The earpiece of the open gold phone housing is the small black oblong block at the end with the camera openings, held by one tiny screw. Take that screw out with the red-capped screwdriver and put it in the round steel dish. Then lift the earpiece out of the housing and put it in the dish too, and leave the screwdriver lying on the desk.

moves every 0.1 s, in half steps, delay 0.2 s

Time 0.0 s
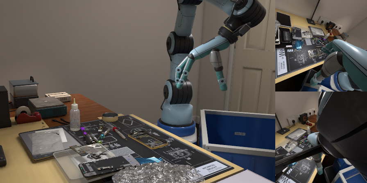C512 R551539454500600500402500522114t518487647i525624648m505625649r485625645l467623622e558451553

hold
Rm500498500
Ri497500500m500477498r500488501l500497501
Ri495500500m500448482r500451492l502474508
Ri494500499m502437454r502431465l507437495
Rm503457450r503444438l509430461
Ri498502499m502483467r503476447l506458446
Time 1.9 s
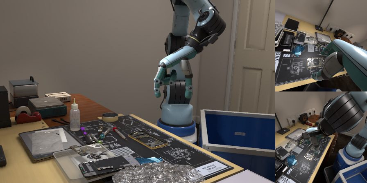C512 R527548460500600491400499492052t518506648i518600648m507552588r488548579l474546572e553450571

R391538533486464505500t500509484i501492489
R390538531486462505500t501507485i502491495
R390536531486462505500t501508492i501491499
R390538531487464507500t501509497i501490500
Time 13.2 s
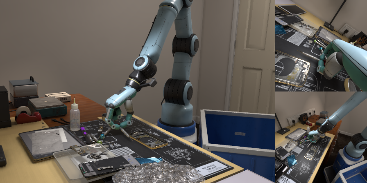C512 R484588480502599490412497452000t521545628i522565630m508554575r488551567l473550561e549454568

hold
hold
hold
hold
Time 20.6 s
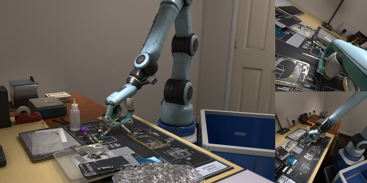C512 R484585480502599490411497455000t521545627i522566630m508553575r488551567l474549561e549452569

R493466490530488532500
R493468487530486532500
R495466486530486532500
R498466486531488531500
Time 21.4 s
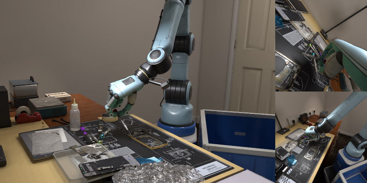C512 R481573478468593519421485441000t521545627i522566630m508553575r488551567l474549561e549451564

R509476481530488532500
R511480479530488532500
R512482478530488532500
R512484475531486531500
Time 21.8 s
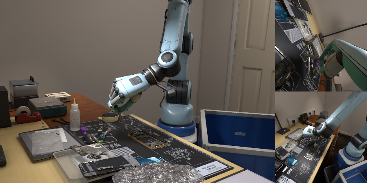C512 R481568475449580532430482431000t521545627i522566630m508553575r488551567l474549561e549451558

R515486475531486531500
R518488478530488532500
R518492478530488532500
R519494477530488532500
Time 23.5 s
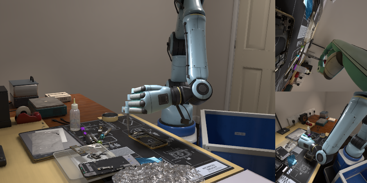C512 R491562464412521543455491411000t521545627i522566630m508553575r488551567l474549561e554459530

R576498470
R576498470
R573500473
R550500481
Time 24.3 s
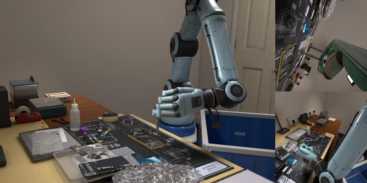C512 R514561455412521543455491411000t521545627i522566630m508553575r488551567l474549561e564462524

hold
hold
R503504500506500500500
R504506502510498502500
R507510502514498503500
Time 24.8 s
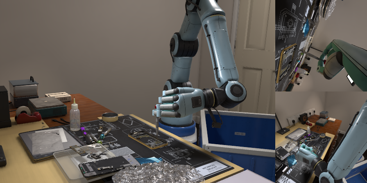C512 R514561455412521543455491411000t522545628i522566630m508553575r488551566l474549560e564462524

R506510503514498503500
R503510503
R501508501
R501506501
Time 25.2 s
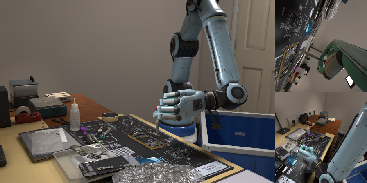C512 R515562455411517543456497410000t522545628i522566630m508553575r488551566l474549560e564463523

R500504500
R500502500
R500502500
hold
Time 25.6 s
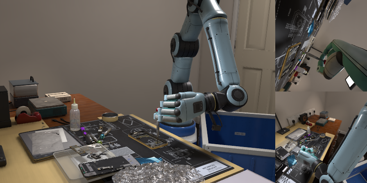C512 R515564455411516544456498410000t522545628i522566630m508553575r488551566l474549560e565464522

hold
hold
R500502500
R499504501
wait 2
R501500501
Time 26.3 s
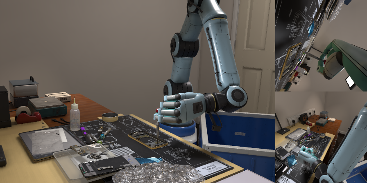C512 R515564455411516544456498410000t522545628i522566630m508553575r488551566l474549560e565464521

hold
hold
R500500500
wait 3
R500502500
R500504500
hold
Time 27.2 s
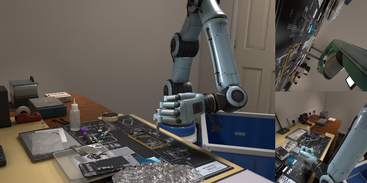C512 R515564455411516544456498410000t522545628i522566630m508553575r488551566l474549560e565464521

hold
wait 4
R501502501500484500500
R500502503500468500500
R501502504500456500500
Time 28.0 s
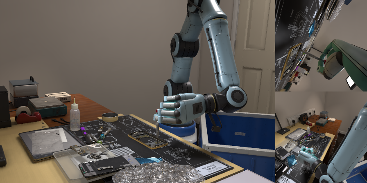C512 R515565455411516543456498410000t522545628i522566630m508553575r488551566l474549560e565464521

R498502504501452499500
R500502503501452499500
R498502504500452500500
R498502504500452500500
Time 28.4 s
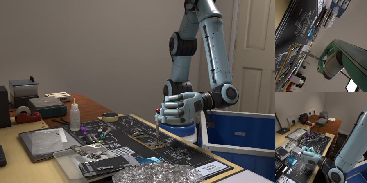C512 R515565454403516520480499402000t522545628i522566630m508553575r488551566l474549560e563461529

R498500504500452500500
R498500504500452500500
R498502504500452500500e471492568
R498502504500452500500t500505498e470500577
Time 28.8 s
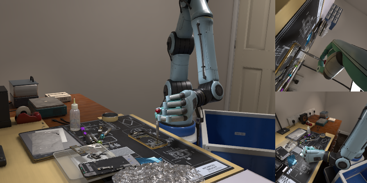C512 R514565453402516492508499400000t522545628i522566630m508553575r488551566l474549560e559457540

R498500504500454500500e473508585
R498500504500454500500e475506578
R497500506499452499500e479508574
R496500504500452497500e483510567
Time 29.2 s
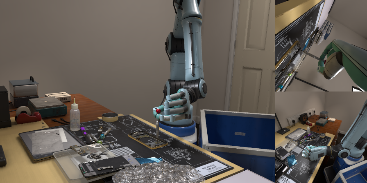C512 R515565453408515465536499407000t521545628i522566630m508553575r488551566l474549560e554457552

R497500503500452500500e488510555
R496500501500452500500e489506535
R497500503500452500500e485502514
R496500501501452499500
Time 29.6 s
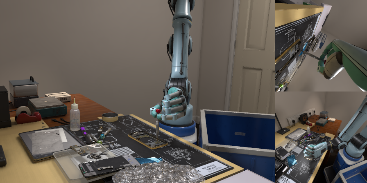C512 R515565452421515440560499420000t521545628i522566630m508553575r488551566l474549560e551458564

R496500501501452499500
R496500501500452500500
R496502501500454500500
R497502500500468500500
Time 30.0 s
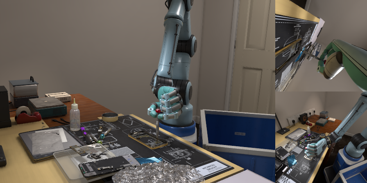C512 R516565451442516420581499441000t521545628i522566630m508553575r488551566l474549560e549458565

hold
R499500499
hold
hold
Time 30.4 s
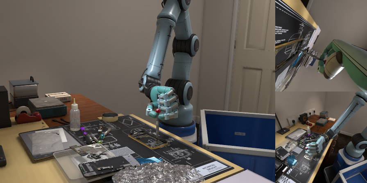C512 R516565451456516411590499456000t521545628i522566630m508553575r488551566l474549560e544458561

R497500497500486500500
R496500498500472500500
R494500500499460499500
R494500500499456499500
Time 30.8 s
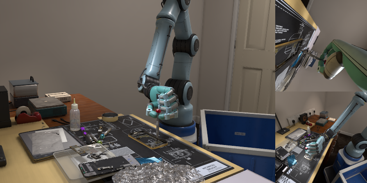C512 R516565451460516410591499460000t521545628i522566630m508553575r488551566l474549560e544458561

R494500500499456499500
R496500498500456500500
R496500498500456500500
R494500497500456500500
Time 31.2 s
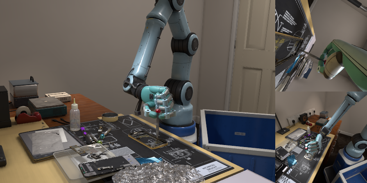C512 R517565451484516403599499484000t521545628i522566630m508553575r488551566l474549560e536460555

R494500497500456500500
R494500497500456500500
R496498498499456499500
R496498498499458499500
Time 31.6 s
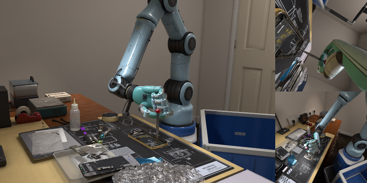C512 R518565451510517402599499510000t521545628i522566630m508553575r488551566l474549560e527462548

R497500497499472499500
R497500497
hold
R501500501499498501500
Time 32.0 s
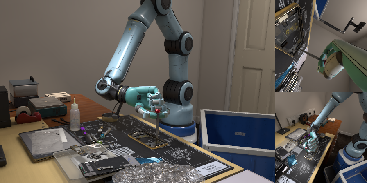C512 R518565451531516406595498531000t521545628i522566630m508553575r488551566l474549560e519465541

hold
hold
hold
R500492500
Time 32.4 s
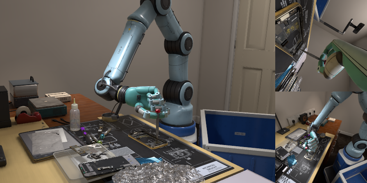C512 R518565451532516407595499532000t521545628i522566630m508553575r488551566l474549560e519466541

R499486499500502500500
R497482500500510500500
R491484503500522500500
R488490505500536500500
R483494505500548500500
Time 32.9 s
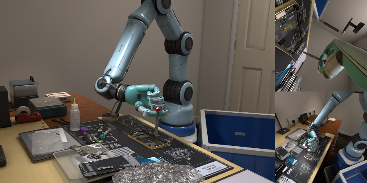C512 R518563451531516406595499531000t521545628i522566630m508553575r488551566l474549560e520465542

R480498508500560500500
R476498509500568500500
R474500510500576500500
R471500510500582500500
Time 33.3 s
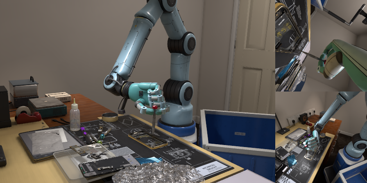C512 R514562451506516401600499506000t521545628i522566630m508553575r488551566l474549560e527461550

R471500510501582499500
R471500510501578499500
R474500510500574500500
R477502510500568500500
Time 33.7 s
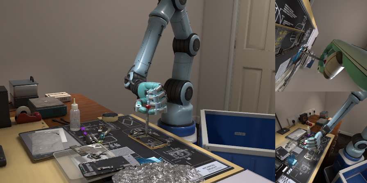C512 R507562453461516409592498460000t521545628i522566630m508553575r488551566l474549560e541458561

R480500511500564500500
R480502508501560499500
R480500505501560499500
R480502505501560499500
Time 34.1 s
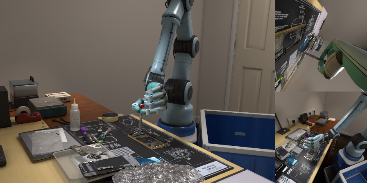C512 R501562455427516433568498426000t521545628i522566630m508553575r488551566l474549560e550458569

R481502504503560500500
R479500503503564500500
R476500503501568501500
R474500505501572501500
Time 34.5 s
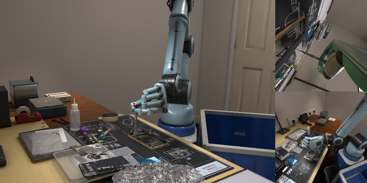C512 R496562457409517462538498407000t521545628i522566630m508553575r488551566l474549560e551459567

R474502505501574501500
R474500502503572500500
R477502502503566500500
R481500504501556501500
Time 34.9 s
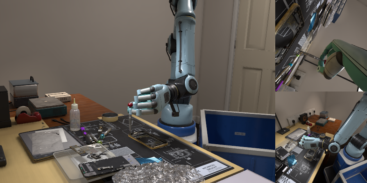C512 R491562460402517502498498400000t521545628i522566630m508553575r488551566l474549560e552460553

R486500502501546501500
R490500501501532501500
hold
hold
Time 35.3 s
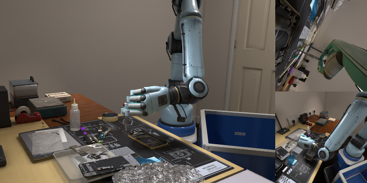C512 R487562462408517536463499407000t521545628i522566630m508553575r488551566l474549560e552462538

R499498499500502500500
hold
hold
R500500500
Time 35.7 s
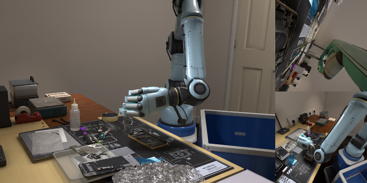C512 R487562463411517543456500410000t521545628i522566630m508553575r488551566l474549560e552463534

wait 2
R523500495499500501500
R546500488
R566502483497500503500
R569502483
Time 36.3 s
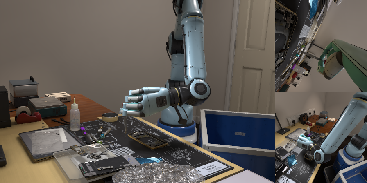C512 R489562462411517543456499410000t521545628i522566630m508553575r488551566l474549560e552463534

R569502483497502503500
R567502484496502501500
R567502484
R567502484497500503500
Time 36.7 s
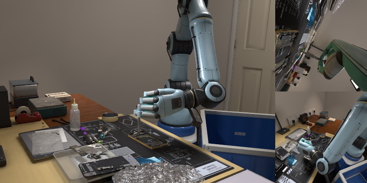C512 R501562459411517543456497410000t521545628i522566630m508553575r488551566l474549560e557465531

R561506484
R551512485
R533512491
hold
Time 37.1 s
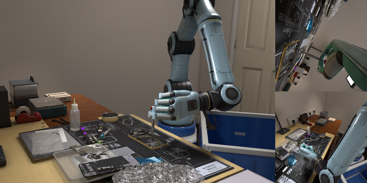C512 R512563456411516543456495410000t521545628i522566630m508553575r488551566l474549560e562466528

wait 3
R499502499
hold
hold
R500502500
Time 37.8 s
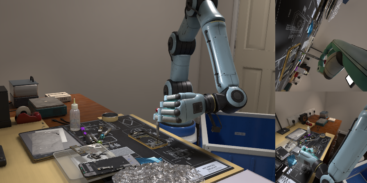C512 R515564455411516543456495410000t521545628i522566630m508553575r488551566l474549560e564467525

hold
hold
hold
hold
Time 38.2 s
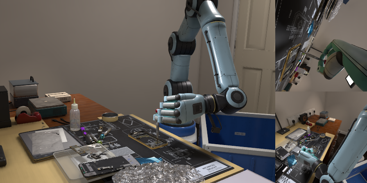C512 R515565455411516543456495410000t521545628i522566630m508553575r488551566l474549560e564468525

hold
hold
hold
R499502501
R499504501
hold
Rt502504498
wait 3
R501500501
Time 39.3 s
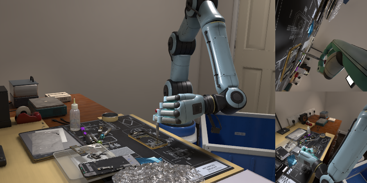C512 R515565455411516543456495410000t521545628i522566630m508553575r488551566l474549560e564468525

R501498501
R501496501
hold
hold
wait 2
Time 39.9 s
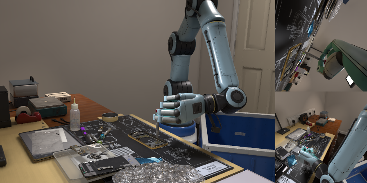C512 R515565455411516543456495410000t522545628i522566630m508553575r488551566l474549560e564468525

hold
hold
R503500503
R504502504
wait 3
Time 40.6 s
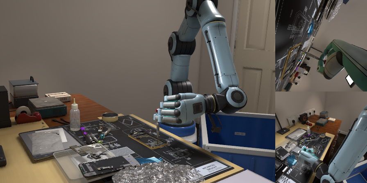C512 R515565456411516543456495410000t522545628i522566630m508553575r488551566l474549560e564468525

hold
hold
R501498501
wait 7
R497500500
hold
R499502501
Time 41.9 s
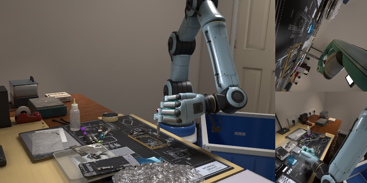C512 R515565456411516543456495410000t522545628i522566630m508553575r488551566l474549560e564467526

R500502500
R500504500
hold
hold
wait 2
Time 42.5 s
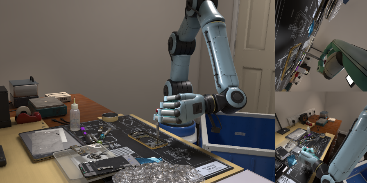C512 R515565456411516543456495410000t521545628i522566630m508553575r488551566l474549560e564468525

hold
R500502500501486499500
R499502501503470497500
R500500500504458499500
R499502501504454499500
R500502500504452499500
R500500503503452500500
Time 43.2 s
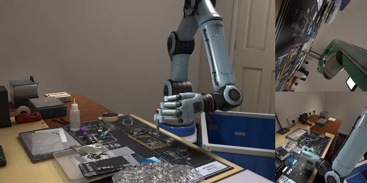C512 R515565455406517531468496405000t522545628i522566630m508553575r488551566l474549560e563465531

R499500501501452499500
R500500503500454500500
R500500503500454500500
R501500504500452500500
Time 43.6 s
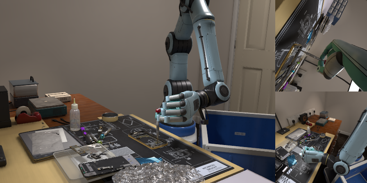C512 R515565454401516503497498400000t522545628i522566630m508553575r488551566l474549560e559462542

R498500504500452500500
R497500503501452499500e478498573
R497500503501454499500
R498500504500454500500
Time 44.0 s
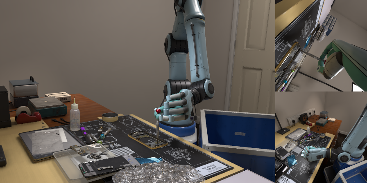C512 R515565453404516476525498403000t522545628i522566630m508553575r488551566l474549560e555460554

R498500504499454499500
R498500504499452499500
R499500501500452500500
R497500503500452500500
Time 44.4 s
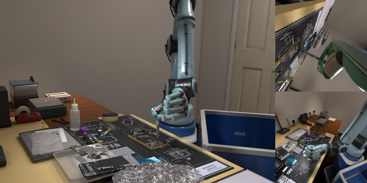C512 R515565452415516450550499413000t522545628i522566630m508553575r488551566l474549560e552460565

R497500503500454500500
R496500501501454499500
R496500498501454499500
R497500500500452500500
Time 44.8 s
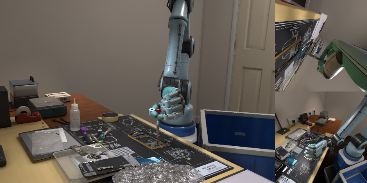C512 R516565452432516428572499431000t522545628i522566630m508553575r488551566l474549560e551460568

R496500501499452499500
R496500501499452499500
R494500500500454500500
R496498498500454500500
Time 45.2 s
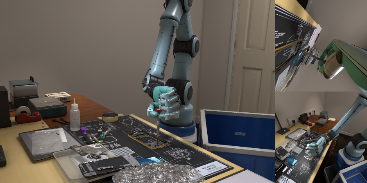C512 R517565451455516412589499454000t522545628i522566630m508553575r488551566l474549560e546460564

R496498498500454500500
R496500498500456500500
R496500498500468500500
hold
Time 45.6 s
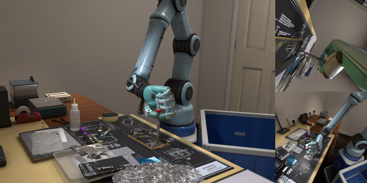C512 R518565451480517403598499480000t522545628i522566630m508553575r488551566l474549560e538461557

R497500500499494499500
hold
hold
hold
